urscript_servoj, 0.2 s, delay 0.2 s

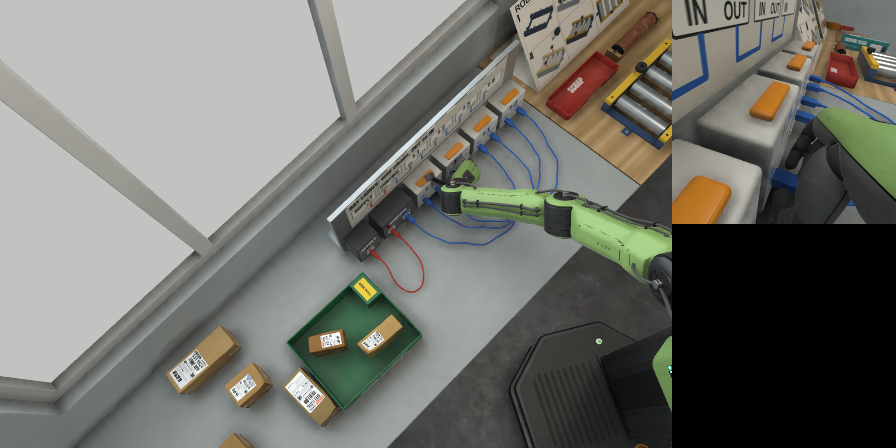R joints 12 43 45 -76 141, 308 -688 28, 18 -36 -92, -87 -50 2, 13, tips 17 27 106, 17 67 108, 6 43 74, -10 40 66. Torso joints 815. Base. Camera 569 -27 1621, 6 -36 -93, -96 22 -15
servoj([0.2034, 0.7535, 0.7790, -1.3201, 2.4674])
rq_move(221)
set_thumb([0.017, 0.027, 0.106])
set_index([0.017, 0.067, 0.108])
set_middle([0.006, 0.043, 0.074])
set_ring([-0.010, 0.040, 0.066])
set_torso([0.815])
set_base([0.000, 0.000, 0.0000])

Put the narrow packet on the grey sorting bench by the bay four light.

servoj([0.0677, 0.8126, 1.1276, -1.6546, 2.5165])
set_middle([0.006, 0.043, 0.073])
set_ring([-0.010, 0.041, 0.065])
set_base([0.000, 0.000, 0.0005])
